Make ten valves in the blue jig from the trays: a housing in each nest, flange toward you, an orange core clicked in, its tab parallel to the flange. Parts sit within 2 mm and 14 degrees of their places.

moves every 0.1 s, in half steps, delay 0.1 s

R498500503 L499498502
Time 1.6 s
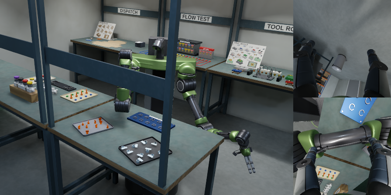C522 R470664740500600500487500401126t500425646i512574647m488574647e466689696 L681772647530588462519533592126t500575645i512426647m488426647e617744720

R499498502 L499496502
R499494502e500496500 L499490502e501492498
R499486502e500488500 L499482502e501484498
R498476503e500480500 L499474502e500476500
R498468503e499472502 L499466502e500468500
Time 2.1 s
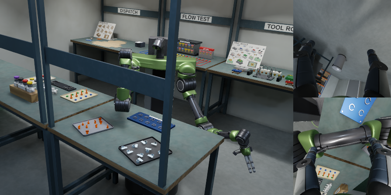C522 R470663740500600500487500401126t500425646i512574647m488574647e466689696 L681771647530588462519533592126t500575645i512426647m488426647e617743720

R498460503e500464500 L499458502e500460500
R498454503e500456500 L499450502e501452498
R498446503e500450500 L499444502e501448498
R498438503e500442500 L499436502e502444497
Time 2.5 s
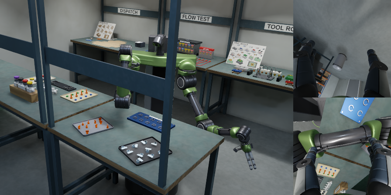C522 R470656740500600500487500401126t500425646i512574647m488574647e466682696 L681764647530588462519533592126t500575645i512426647m488426647e617737720

R499436502e500440500 L499434502e502444497
R499442502e500444500 L499438502e501444498
R499444502e500448500 L499442502e501444498
R498446503e500450500 L499446502e500444500
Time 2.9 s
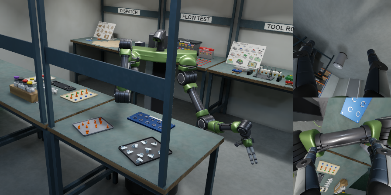C522 R470646740500600500487500401126t500425646i512574647m488574647e466672695 L682754647530588462519533592126t500575645i512426647m488426647e617728720

R498444503e500446500 L499442502e501444498
R498446503e500450500 L499444502e500446500
R498450503e500452500 L499446502e500448500
R498448503e500452500 L499446502e500448500
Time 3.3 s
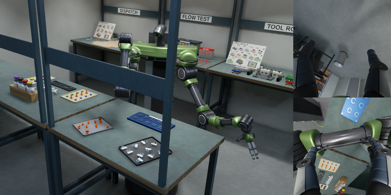C522 R470638740500600500487500401126t500425646i512574647m488574647e466663695 L682746646530588462519533592126t500575645i512426647m488426647e617719720

R498450503e500452500 L499448502e500448500
R499448502e500452500 L498446503e500448500
R499450502e500454500 L498448503e500448500
R499450502e500454500 L498448503e498448499
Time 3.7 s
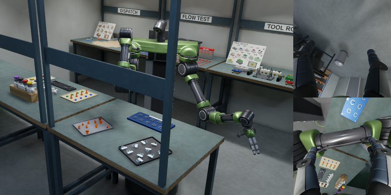C522 R470628740500600500487500401126t500425646i512574647m488574647e465654695 L682736647530588462519533592126t500575645i512426647m488426647e617710720

R498450503e500452500 L499448502e498446499
R498446503e500448500 L499444502e500444497
R498444503e500448500 L499442502e500444497
R498446503e500448500 L499442502e500444497
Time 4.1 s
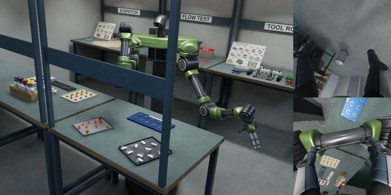C522 R470620740500600500487500401126t500425646i512574647m488574647e466646696 L682728647530588462519533592126t500575645i512426647m488426647e617702720

R498448503e500450500 L499444502e500446497
R498448503e500452500 L499446502e500446497
R498448503e500452500 L499446502e498446499
R498444503e500448500 L499442502e500444497
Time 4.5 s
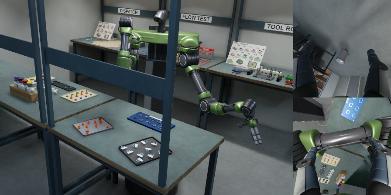C522 R470611740500600500487500401126t500425646i512574647m488574647e466637695 L682719646530588462519533592126t500575645i512426647m488426647e617693720

R498446503e500448500 L498442503e500444497
R498446503e500450500 L498444503e498446499
R498446503e500450500 L498444503e500446497
R498446503e500450500 L499446502e500446497
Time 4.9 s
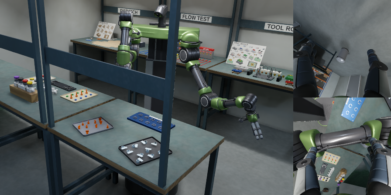C522 R470602740500600500487500401126t500425646i512574647m488574647e466628695 L682710647530588462519533592126t500575645i512426647m488426647e617684720

R498448503e500452500 L499446502e500446497
R498448503e500452500 L499446502e500446497
R498450503e500454500 L499448502e498446499
R498446503e500450500 L498444503e500446497
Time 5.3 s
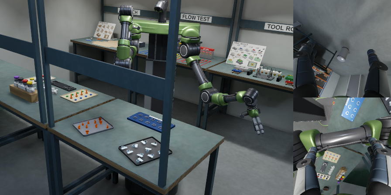C522 R470593740500600500487500401126t500425646i512574647m488574647e465619695 L682701646530588462519533592126t500575645i512426647m488426647e617675720

R498448503e500452500 L498446503e498446499
R498446503e500450500 L498444503e500446497
R498448503e500452500 L499446502e500446497
R498448503e500452500 L499446502e500446497
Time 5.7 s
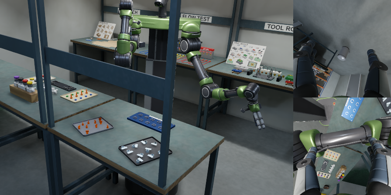C522 R470584740500600500487500401126t500425646i512574647m488574647e465610695 L682692647530588462519533592126t500575645i512426647m488426647e617666720

R498450503e500454500 L499446502e500446497
R498448503e500452500 L499446502e500446497
R498448503e500452500 L498444503e500446497
R498446503e500450500 L498444503e500446497
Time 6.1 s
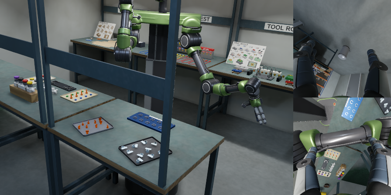C522 R470576740500600500487500401126t500425646i512574647m488574647e465602695 L682684646530588462519533592126t500575645i512426647m488426647e617658720

R498450503e500454500 L498446503e498446499
R498454503e500458503 L498452503e498446499
R498462503e500468503 L499460502e497450500
R498470503 L499468502e498462499
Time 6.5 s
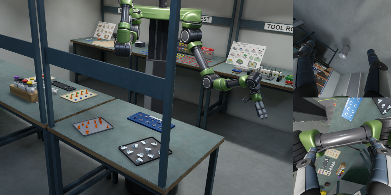C522 R470567740500600500487500401126t500425646i512574647m488574647e465594696 L682675647530588462519533592126t500575645i512426647m488426647e617649720

R498480503 L499478502e498474499
hold
hold
hold
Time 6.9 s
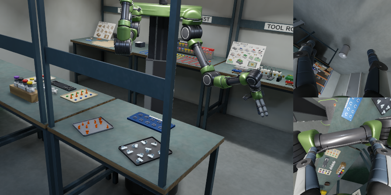C522 R470564740500600500487500401126t500425646i512574647m488574647e466590696 L682672646530588462519533592126t500575645i512426647m488426647e617644720

hold
L498494503 B501501498
B506504489
B514510475
B523515460
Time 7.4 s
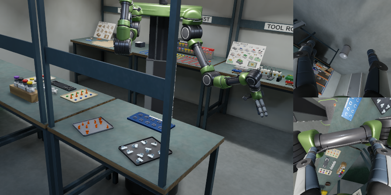C522 R470564741500600500485500401126t500425646i512574647m488574647e465590696 L679672642529588461521534592126t500575645i512426647m488426647e616644718

B530520447
B536523437
B540525431
B541526428
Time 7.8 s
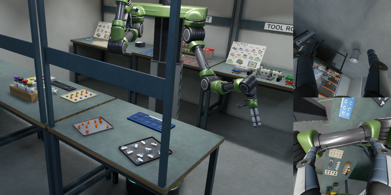C522 R467564735500600500469500405126t500425646i512574647m488574647e456590693 L657672604522588458536533587126t500575645i512426647m488426647e609644693

B541526427
B539524430
B535522438
B529519448
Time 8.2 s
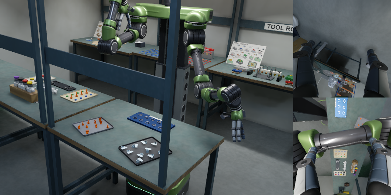C522 R463564732500600500451500413126t500425646i512574647m488574647e442590692 L625672567514588454551533579126t500575645i512426647m488426647e592644660

B522514460
B514509474
hold
hold
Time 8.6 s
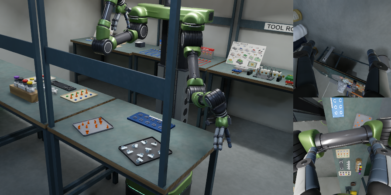C522 R459564729500600500441500419126t500425646i512574647m488574647e434589693 L600673546508588453561533572126t500575645i512426647m488426647e579644642

hold
hold
hold
hold
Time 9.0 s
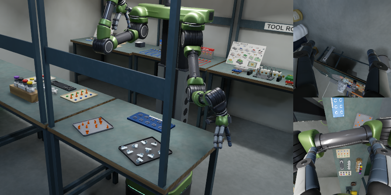C522 R460564731500600500441500419126t500425646i512574647m488574647e434589693 L600672547508588453561533572126t500575645i512426647m488426647e579644642

hold
hold
hold
hold
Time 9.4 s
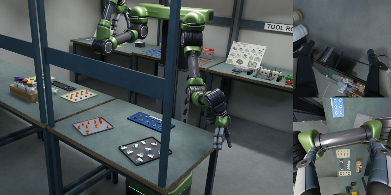C522 R459564730500600500441500419126t500425646i512574647m488574647e434590693 L600672546508588453561533572126t500575645i512426647m488426647e578644642

hold
hold
hold
R503494500501504491500t500508500i500492500m500492500 L499506502t500492500i500509500m500509500
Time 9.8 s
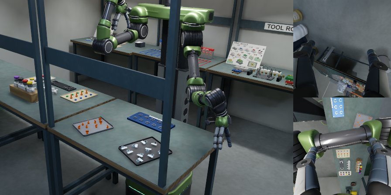C522 R460564730500600500441500419126t500425646i512574647m488574647e434590693 L600672546508588453561533572126t500575645i512426647m488426647e579644642

R507486497502512480500t500512500i500488500m500488500 L500512503t500488500i500512500m500512500
R508472489505522462500t500511500i500489500m500489500 L499520504t500488500i500511500m500511500
R508460479506530447500t500510499i500490499m500490499 L499522504t500489499i500511499m500511499
R501450464507538433500t500511500i500489500m500489500 L499526504t500489500i500511500m500511500
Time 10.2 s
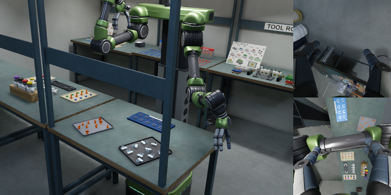C522 R461562729510600502437507423110t500436646i512563647m488563647e430590696 L600674546508588453561533572111t500565646i512437647m488437647e578644642

R494446451505544422500t500511500i500489500m500489500 L499528504t500489500i500511500m500511500
R482446440501548417500t500512500i500488500m500488500 L499532504t500488500i500512500m500512500
R471448434498550414500t500511500i500489500m500489500 L498530506t500488500i500512500m500512500
R461452432495550415500t500511500i500489500m500489500 L491524509496496499500t500489500i500512500m500512500
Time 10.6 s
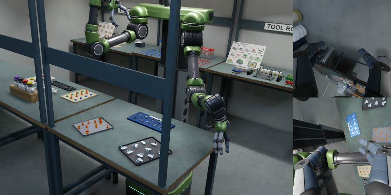C522 R461552719554584496430542442082t500450646i512549647m488549647e418597709 L600680546508588453561533572082t500550646i512451647m488451647e578645644

R451454435493548414500t500511500i500488500m500488500 L482512511491490499500t500488500i500512500m500512500
R441460438491548414500t500512500i500488500m500488500 L470508508483482500500t500488500i500512500m500512500
R432462441489548413500t500512500i500488500m500488500 L459508502479476502500t500488500i500512500m500512500
R426466446489548413500t500512500i500488500m500488500 L447508508475474504500t500488500i500512500m500512500
